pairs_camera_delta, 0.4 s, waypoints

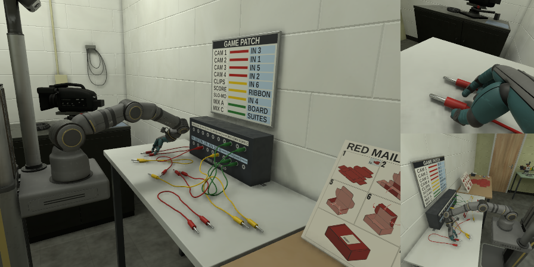R -245 97 1441, -50 87 -6, -48 -21 85, 15, tips 13 20 104, 13 58 105, 5 37 62. Base. Camera 459, 1 -97 -24

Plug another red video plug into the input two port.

position x=+0 y=+12 z=+1 rotation rx=+0.0 ry=-0.5 rz=-0.1 grip=-10 thumb thumb_x=+0 thumb_y=+5 thumb_z=+0 index index_x=+0 index_y=-8 index_z=+0 middle middle_x=+0 middle_y=+0 middle_z=-1 | base forward=+0 left=+0 turn_left=+0.0
